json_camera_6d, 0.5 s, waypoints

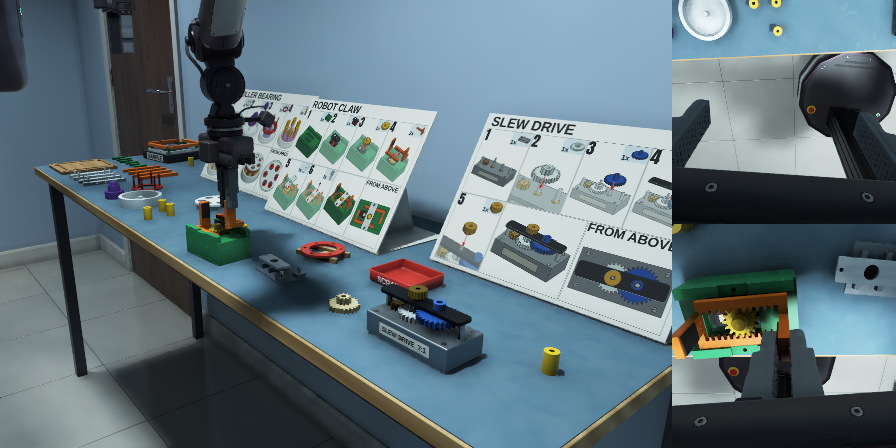R -196 -42 1053, 0 96 28, 69 20 -70, 8. L -451 -371 1213, 0 96 28, 51 24 -82, 110. Base. Camera 375, 0 -96 -29
{"right": {"position": [-0.196, -0.042, 1.053], "rotation": [0.724, -0.195, 0.661, 0.689, 0.203, -0.695], "gripper": 0.008}, "left": {"position": [-0.451, -0.371, 1.213], "rotation": [0.857, -0.142, 0.495, 0.515, 0.244, -0.822], "gripper": 0.110}, "base": [0.000, 0.000, 0.000]}

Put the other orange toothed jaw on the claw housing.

{"right": {"position": [-0.198, -0.035, 1.052], "rotation": [0.724, -0.187, 0.663, 0.689, 0.208, -0.694], "gripper": 0.000}, "left": {"position": [-0.451, -0.371, 1.213], "rotation": [0.857, -0.142, 0.494, 0.515, 0.245, -0.822], "gripper": 0.110}, "base": [0.000, 0.000, 0.000]}
